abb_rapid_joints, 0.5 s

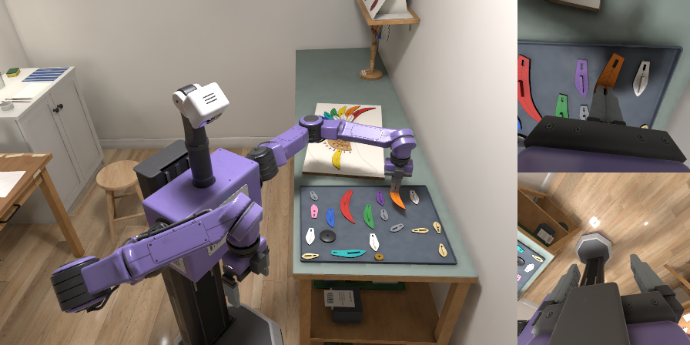R joints 152 51 65 112 -3 -125 100, 377 -196 1151, 0 0 -100, 0 -100 0, 94. L joints 108 93 76 86 51 114 71, 416 603 911, 0 0 -100, 91 42 0, 5. Torso joints 689. Base. Camera 791 -614 1893, -52 61 -59, 79 61 -6
T_ROB_R: MoveAbsJ [152.0,50.9,64.8,111.5,-2.7,-125.4,100.1], vmax, fine, tool0;
T_ROB_R: g_MoveTo 94.0;
T_ROB_L: MoveAbsJ [107.7,92.8,75.7,86.4,51.3,113.8,70.8], vmax, fine, tool0;
T_ROB_L: g_MoveTo 4.6;
Set_torso [688.6];
Set_base [0.0,0.0,0.0];

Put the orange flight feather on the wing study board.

T_ROB_R: MoveAbsJ [151.9,51.0,64.8,111.7,-2.9,-125.3,100.1], vmax, fine, tool0;
T_ROB_L: MoveAbsJ [104.8,114.0,87.8,93.8,39.5,127.1,55.8], vmax, fine, tool0;
T_ROB_L: g_MoveTo 0.0;
Set_torso [689.5];
